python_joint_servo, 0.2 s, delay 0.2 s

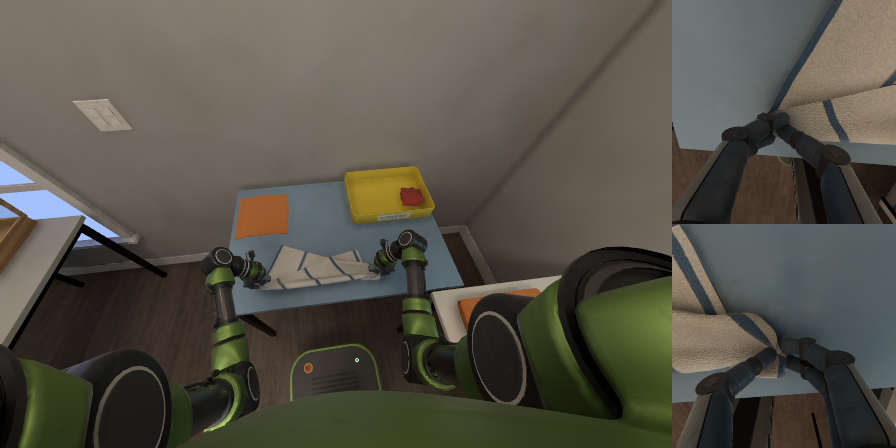R joints 15 -3 93 39 -100 79, 433 -246 811, 0 -1 -100, -1 -100 1, 6, tips 0 -17 144, 12 5 145, -12 6 145. L joints 14 -3 98 40 -103 82, 436 238 841, 1 0 -100, 0 -100 0, 0, tips 0 0 144, 12 -2 148, -12 -16 145. Torso joints 704. Base. Head -8 56. Camera 103 -10 1698, 55 -8 -83, -14 -99 0
right.servo_j([0.263, -0.046, 1.627, 0.678, -1.740, 1.380])
right.gripper.move(0.006)
right.move_thumb(0.000, -0.017, 0.144)
right.move_index(0.012, 0.005, 0.145)
right.move_middle(-0.012, 0.006, 0.145)
left.servo_j([0.248, -0.049, 1.714, 0.700, -1.795, 1.437])
left.gripper.move(0.000)
left.move_thumb(0.000, 0.000, 0.144)
left.move_index(0.012, -0.002, 0.148)
left.move_middle(-0.012, -0.016, 0.145)
torso.move(0.704)
base.move(0.000, 0.000, 0.000)
head.move(-0.138, 0.978)

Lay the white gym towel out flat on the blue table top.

right.servo_j([0.286, -0.039, 1.620, 0.674, -1.754, 1.361])
right.gripper.move(0.031)
right.move_thumb(0.000, -0.025, 0.146)
right.move_index(0.012, 0.023, 0.147)
right.move_middle(-0.012, 0.024, 0.146)
left.move_thumb(0.000, -0.008, 0.139)
left.move_index(0.012, 0.010, 0.142)
left.move_middle(-0.012, -0.014, 0.144)
